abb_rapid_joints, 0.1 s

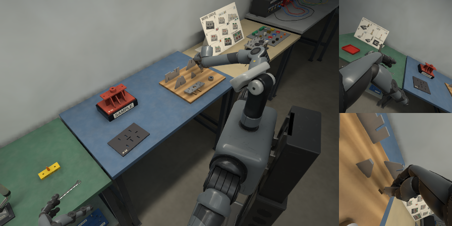R joints 13 104 -40 87 56 -40 34, 486 -744 65, -18 -47 -86, 94 -35 -1, 0, tips 14 40 123, 24 56 125, 6 56 125, -13 42 57. L joints 6 64 44 76 -75 94 -158, 459 483 307, 12 -85 -51, -98 -19 9, 96, tips 17 13 122, 29 -106 123, 6 -107 125, -18 -107 121. Torso joints 616. Base. Camera 49 585 954, 34 -62 -70, -90 -44 -4
T_ROB_R: MoveAbsJ [12.6,104.2,-40.5,86.9,55.7,-39.7,33.9], vmax, fine, tool0;
T_ROB_R: g_MoveTo 0.0;
T_ROB_R: Set_thumb [14.3,40.1,123.1];
T_ROB_R: Set_index [24.3,55.7,124.7];
T_ROB_R: Set_middle [5.6,56.2,124.9];
T_ROB_R: Set_ring [-13.5,41.8,56.8];
T_ROB_L: MoveAbsJ [5.9,64.5,43.5,76.4,-75.1,94.4,-157.9], vmax, fine, tool0;
T_ROB_L: g_MoveTo 96.0;
T_ROB_L: Set_thumb [16.9,12.7,122.0];
T_ROB_L: Set_index [29.1,-106.0,123.5];
T_ROB_L: Set_middle [5.6,-106.9,124.6];
T_ROB_L: Set_ring [-18.0,-107.0,121.0];
Set_torso [615.7];
Set_base [0.0,0.0,0.0];

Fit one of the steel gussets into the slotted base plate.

T_ROB_R: MoveAbsJ [12.8,105.7,-40.0,87.7,57.4,-40.2,33.1], vmax, fine, tool0;
T_ROB_R: Set_thumb [23.7,78.2,102.0];
T_ROB_R: Set_index [22.3,35.3,114.9];
T_ROB_R: Set_middle [5.6,36.0,113.4];
T_ROB_R: Set_ring [-13.2,41.0,57.2];
T_ROB_L: MoveAbsJ [5.9,64.5,43.6,76.3,-75.1,94.5,-157.9], vmax, fine, tool0;
